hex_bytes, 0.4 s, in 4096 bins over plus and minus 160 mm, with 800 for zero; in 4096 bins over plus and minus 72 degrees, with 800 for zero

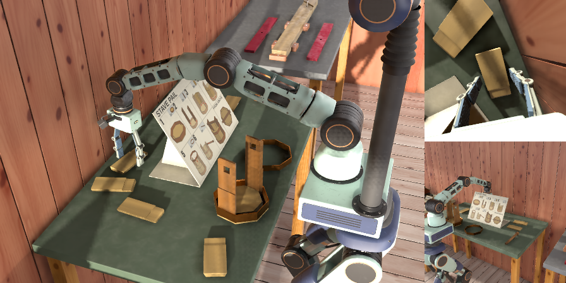R -309 1011 1389, -1 100 0, -84 -1 54, 77. Base. Camera 1856, -2 57 82, 100 3 0

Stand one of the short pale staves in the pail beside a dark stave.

6747FE6568119DA887717800800800
